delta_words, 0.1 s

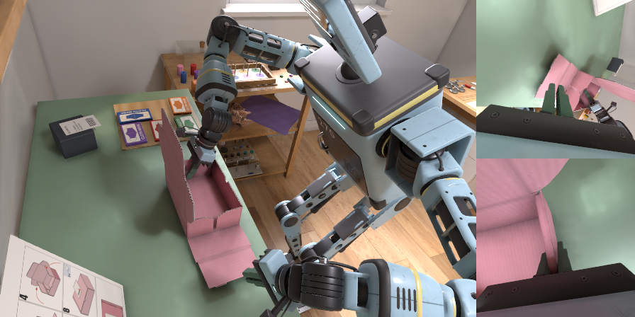R -85 738 764, -38 90 -20, -40 4 92, 9. L 96 661 375, -48 74 48, -53 -68 51, 5. Base. Camera 760, 7 65 76, 99 -10 0

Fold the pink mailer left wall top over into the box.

R left 2 down 1 away 2 tipnear 6 tipright 2 close 9 L left 2 down 8 away 2 tipaway 0 open 2 B500500500
